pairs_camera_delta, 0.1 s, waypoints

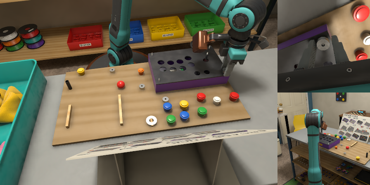R 346 -90 746, 6 66 75, -6 75 -66, 32. Camera 610, -6 -66 -75

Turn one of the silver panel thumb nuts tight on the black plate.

position x=+1 y=+0 z=+1 rotation rx=-1.6 ry=-16.5 rz=-18.9
